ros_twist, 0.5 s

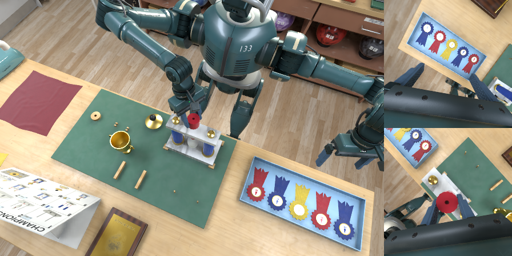R 415 -15 270, 15 28 -95, 87 -49 -1, 43. L 382 462 295, 20 7 -98, 34 -94 1, 110. Base. Camera 771 136 984, -41 -18 -90, -41 91 1

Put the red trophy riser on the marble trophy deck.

right_twist: {linear: {x: 0.000, y: 0.000, z: -0.042}, angular: {x: 0.00, y: 0.00, z: 0.00}}
right_gripper: {position: 0.033}
left_twist: {linear: {x: 0.000, y: 0.000, z: 0.000}, angular: {x: 0.00, y: 0.00, z: 0.00}}
left_gripper: {position: 0.110}
cmd_vel: {linear: {x: 0.000, y: 0.000}, angular: {z: 0.000}}
